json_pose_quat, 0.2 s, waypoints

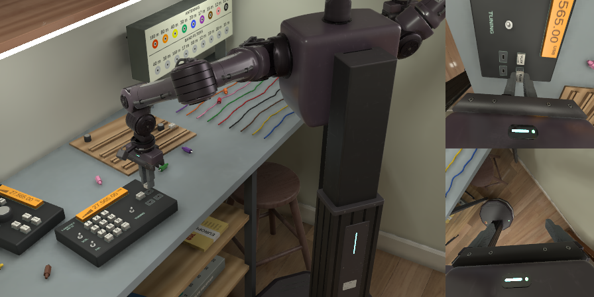R 326 -394 329, 0 0 -100, 0 -100 0, 110. L 115 552 77, 0 0 -100, 84 54 0, 15. Base. Camera -1244 736 1038, 81 -25 -53, -31 -95 -3
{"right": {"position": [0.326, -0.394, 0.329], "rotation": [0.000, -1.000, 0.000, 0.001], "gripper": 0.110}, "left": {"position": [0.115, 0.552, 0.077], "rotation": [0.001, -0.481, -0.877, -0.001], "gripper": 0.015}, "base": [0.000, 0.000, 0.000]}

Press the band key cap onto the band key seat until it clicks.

{"left": {"position": [0.116, 0.552, 0.071], "rotation": [0.000, -0.481, -0.877, -0.001], "gripper": 0.000}}
